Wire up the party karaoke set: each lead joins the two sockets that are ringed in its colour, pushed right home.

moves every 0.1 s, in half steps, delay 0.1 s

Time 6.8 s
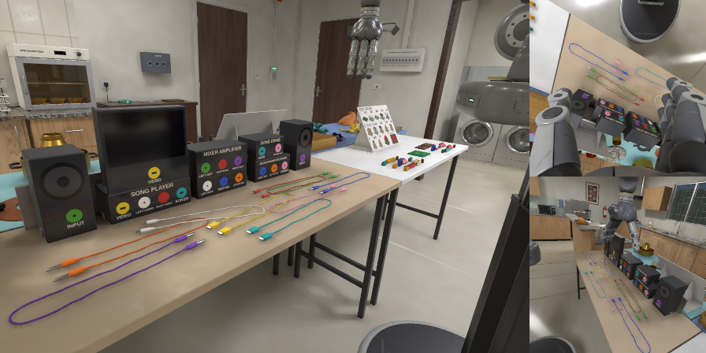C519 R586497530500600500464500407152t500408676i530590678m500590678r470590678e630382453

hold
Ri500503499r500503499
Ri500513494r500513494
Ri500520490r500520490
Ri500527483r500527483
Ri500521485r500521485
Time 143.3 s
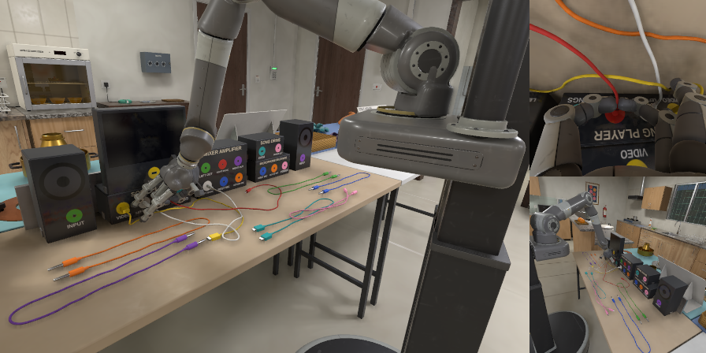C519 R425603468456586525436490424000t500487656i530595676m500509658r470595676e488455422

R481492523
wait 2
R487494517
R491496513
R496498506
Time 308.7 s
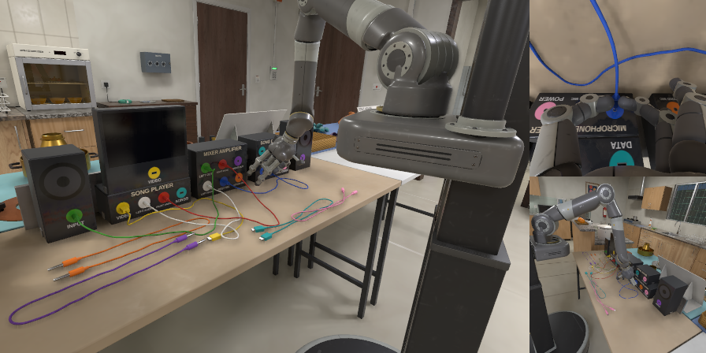C519 R509599544464588530429495430006t500482658i530594676m500511662r470594677e535447485

R494500508500496500500
R494498508
R494498506500496500500t500514491m500480487r500501499
Rt500516489m500476484
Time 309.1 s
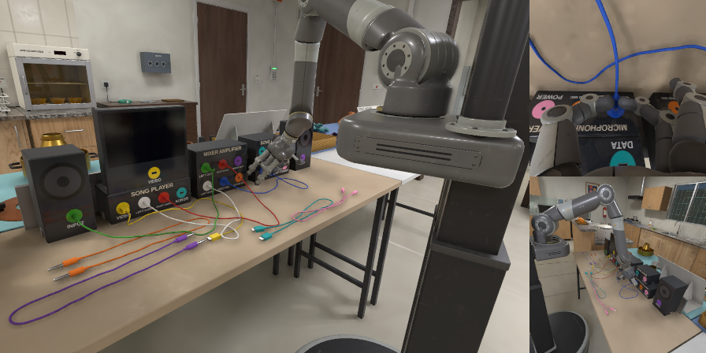C519 R509599545463588529430495429006t500482658i530594676m500511662r470594677e536447486

Rt500518487m500473481
Rt500520486m500470478
Rt500516489m500475483
Rt500506497m500491495
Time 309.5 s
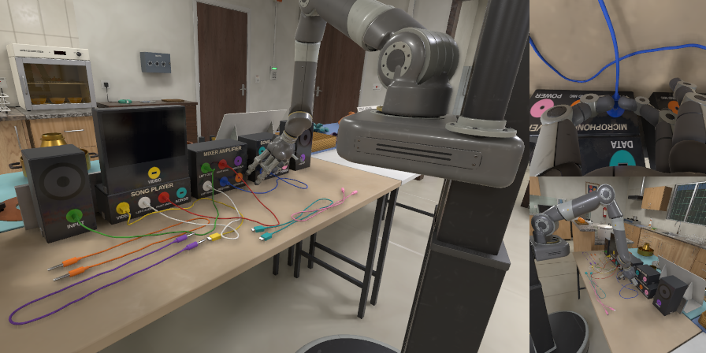C519 R508599546463588529431495428006t500482658i530594676m500511662r470595676e536447486

R500500500t500499500m500501500
Rt500498500m500502500
Rt500496500m500504500
R504504496498496502500t500494500i500504498m500507500r500503499
R505508490498492506500t500497500i500517491m500507499r500515492
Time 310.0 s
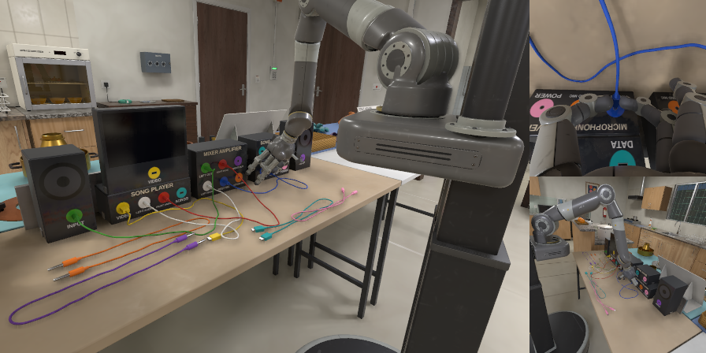C519 R508599546463588528431494427011t500480658i530594676m500513662r470595676e536447486

R506512492498492508500t500500499i500520489r500517491
R504514494498492508500t500501500i500516490m500502499r500516490
R502510498t500501500i500513491r500515489
Rt500501500i500510492r500512490
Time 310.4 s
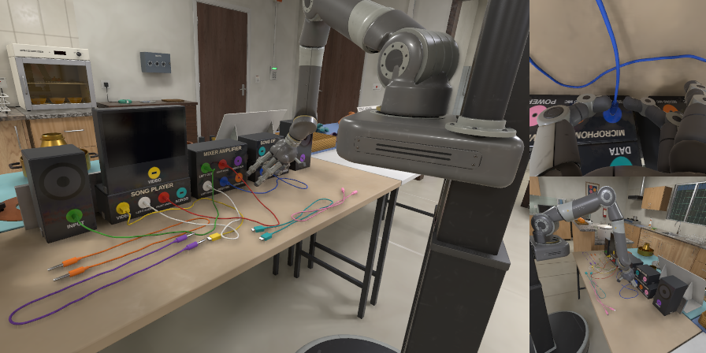C519 R509601544457587525436490424018t500478658i530613666m500519661r470611667e540450490

Ri500508494r500509493
Rt500504500i500505496m500495500r500505496
Rt500505500
Rm500495500
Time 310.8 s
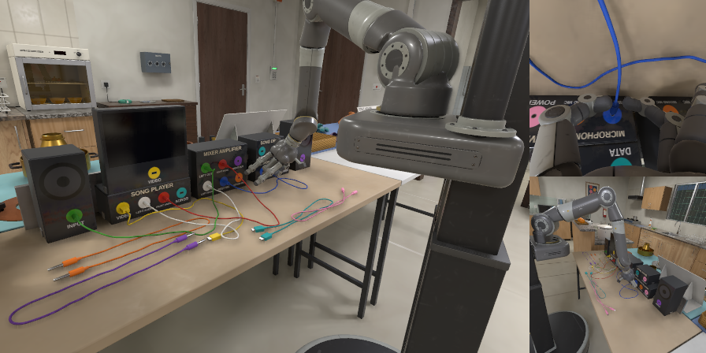C519 R509602544456586525436490424013t500480658i530624657m500517661r470624657e540450490

Rt500504500m500494500
Rt500498500m500494500
Rm500494500
Rt500504498i500499501m500493496r500499501
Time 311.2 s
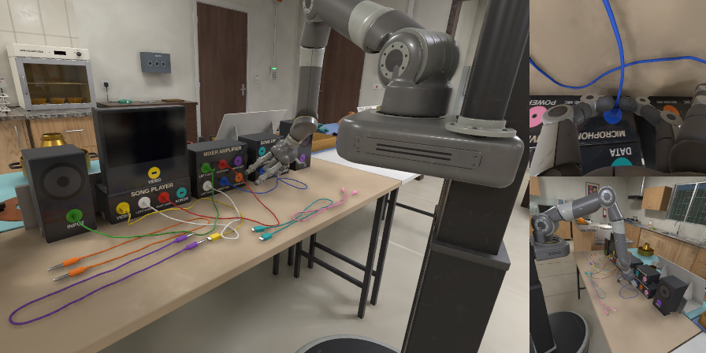C519 R509602544456586525436490424006t500482658i530624657m500511661r470625657e540450490

Rt500514493i500495504m500482487r500494505
Rt500522487i500493506m500472477r500493506
Rt500523486i500492506m500469475r500492506
Ri500492506r500492506
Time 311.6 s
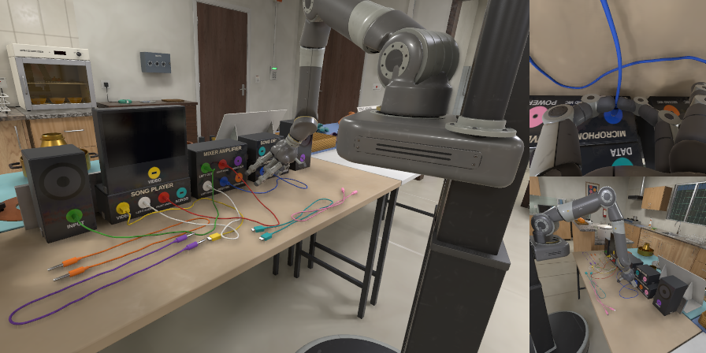C519 R509602544456586525436490424000t500485657i530619662m500508659r470619662e540450490

R494500498i500492506r500492506
R492502500i500492505r500492505
R492500502i500492505r500492505
R492500506i500492505r500492505
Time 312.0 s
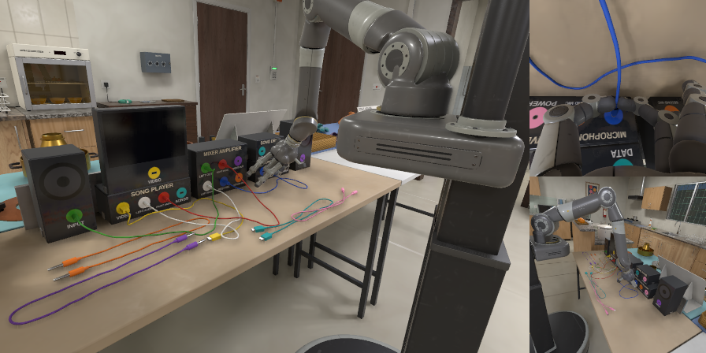C519 R509602545457587525436490424000t500485657i530609669m500508659r470609669e540451490

R492500506i500492505r500492505
R490502507i500492504r500492504
R488502507r500493503
R484500505i500496502r500495502
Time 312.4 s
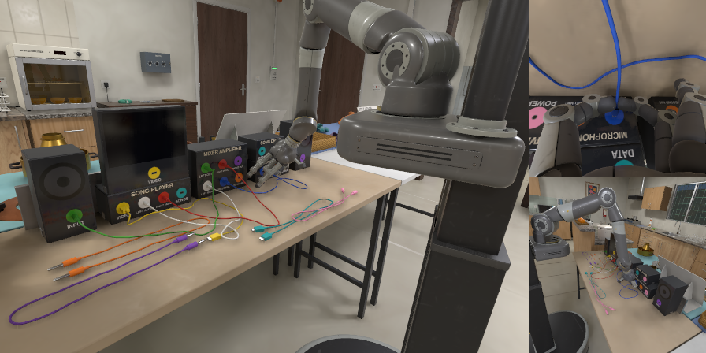C519 R509603545457587525436490424000t500486656i530599674m500508659r470599674e540451490

R482500507i500496502r500496502
R480498509
R483496511
R483498513
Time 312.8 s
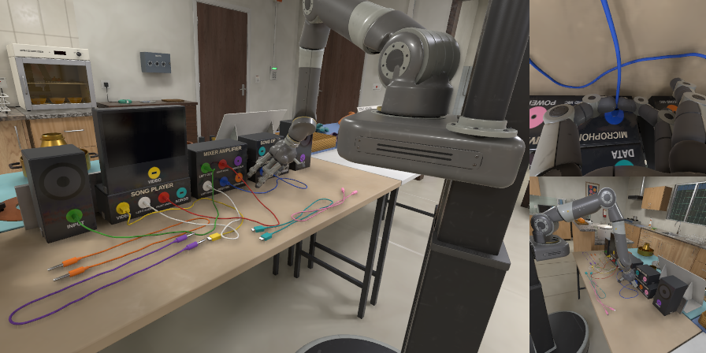C519 R508602546457587525435490424000t500486656i530595676m500508659r470595676e540451490

R483500513
R483498511
R481498511
R480498509
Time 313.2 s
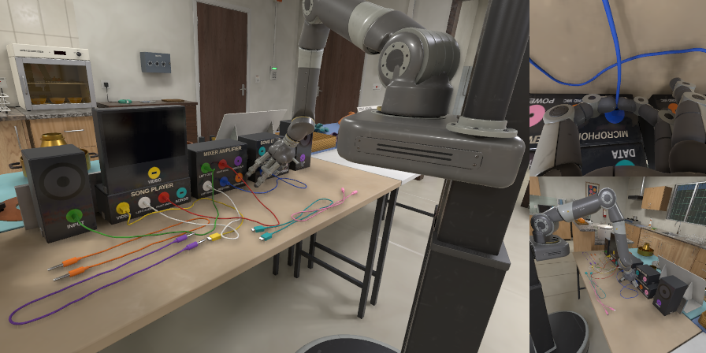C519 R507602547457586525435490424000t500486656i530595677m500508659r470594677e539452491

hold
hold
hold
R482496507
R478496509
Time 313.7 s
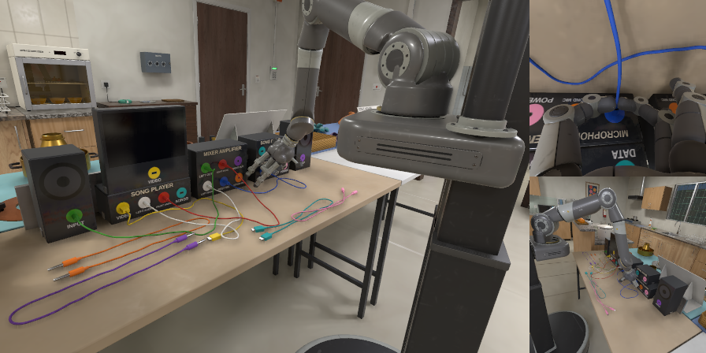C519 R507602547457587525435490424000t500486656i530595677m500508659r470594677e539452491

R475494511
R473494514
R473494516
hold
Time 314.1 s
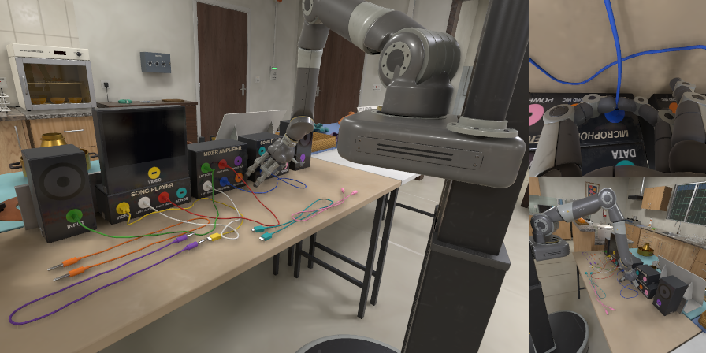C519 R507602547457587525435490425000t500486656i530595677m500508659r470594676e539452491

hold
R481496511
R488496507500498500500
R494498502
R500500500498500500500
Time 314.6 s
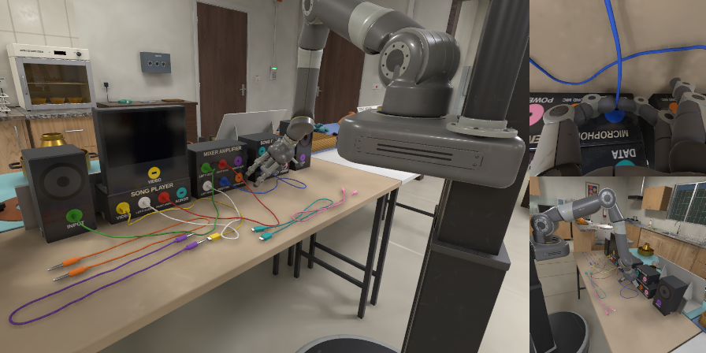C519 R507602547457587525435490424000t500486656i530595677m500508659r470594676e539452491

R502500498
R502500496
R502500496
hold
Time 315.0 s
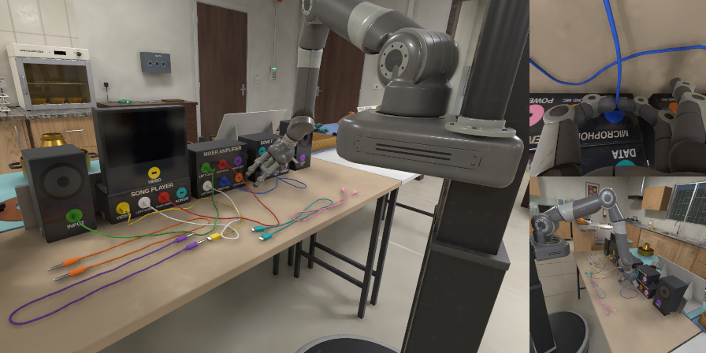C519 R507602547457587525435489425000t500486657i530595677m500508659r470594676e540452491

hold
R502500498t500518489i500503498m500472479r500503498
R502498498t500507495i500514492m500488490r500514493
R505490490t500493501i500524486m500508499r500526484
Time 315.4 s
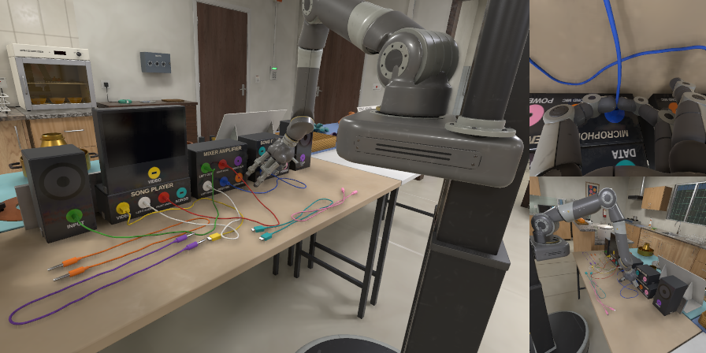C519 R507602547457587525435489425000t500486657i530595676m500508659r470595676e540452491

R506480474500498500500t500488503i500521487m500515501r500521487
R503466444496492502500t500488502i500515488m500517502r500515488
R493456420492484506500t500492500i500509492m500511502r500509493
R483462409488480509500t500497499i500506495m500504501
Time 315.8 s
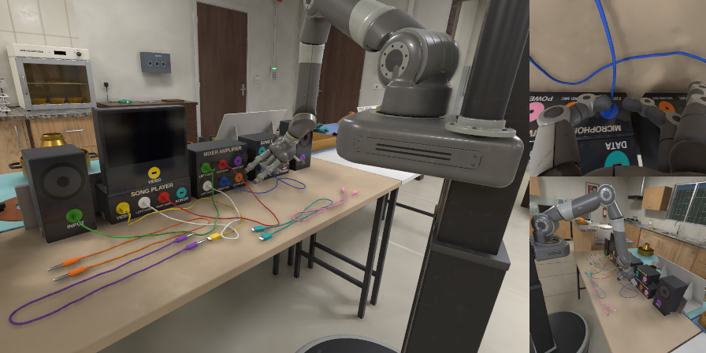C519 R507598541456587523437488423021t500476659i530619662m500520659r470619662e540446488

R475468405488478509500t500500499
R466472404486478509500m500499500
R460474404486478507500t500501500
R459478406486478507500
